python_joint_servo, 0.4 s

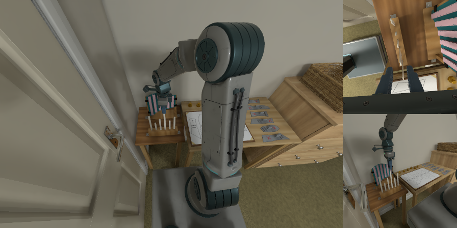R joints -3 21 20 114 -10 47 -55, 479 148 232, 0 0 -100, 99 -12 0, 27. Torso joints 517. Camera 0 145 783, 63 -5 -78, -8 -100 0
arm.servo_j([-0.054, 0.369, 0.342, 1.986, -0.170, 0.817, -0.956])
arm.gripper.move(0.027)
torso.move(0.517)

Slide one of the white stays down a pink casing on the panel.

arm.servo_j([-0.065, 0.446, 0.342, 2.017, -0.231, 0.712, -1.014])
